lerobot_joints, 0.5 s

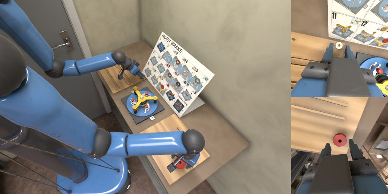R joints 32 10 91 0 -101 -54, 434 -435 65, 0 0 -100, 39 -92 0, 60. L joints -15 0 95 -11 -64 19, 547 129 58, 54 2 -84, 4 -100 0, 39. Torso joints 803. Base. Camera 210 -524 790, 30 52 -80, 86 -51 -1
{"right_j1.pos": 31.8, "right_j2.pos": 9.8, "right_j3.pos": 91.1, "right_j4.pos": 0.1, "right_j5.pos": -101.0, "right_j6.pos": -54.4, "right_grip.pos": 64, "left_j1.pos": -14.9, "left_j2.pos": 0.1, "left_j3.pos": 95.0, "left_j4.pos": -10.5, "left_j5.pos": -63.7, "left_j6.pos": 19.4, "left_grip.pos": 42, "t1.pos": 802.6, "forward.pos": 0.0, "left.pos": 0.0, "turn_left.pos": 0.0}

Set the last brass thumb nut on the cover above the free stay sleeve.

{"right_j1.pos": 31.8, "right_j2.pos": 9.8, "right_j3.pos": 91.0, "right_j4.pos": 0.1, "right_j5.pos": -101.0, "right_j6.pos": -54.4, "right_grip.pos": 64, "left_j1.pos": -14.4, "left_j2.pos": 2.2, "left_j3.pos": 88.8, "left_j4.pos": -10.7, "left_j5.pos": -59.4, "left_j6.pos": 19.7, "left_grip.pos": 42, "t1.pos": 802.6, "forward.pos": -0.1, "left.pos": -0.1, "turn_left.pos": 0.0}
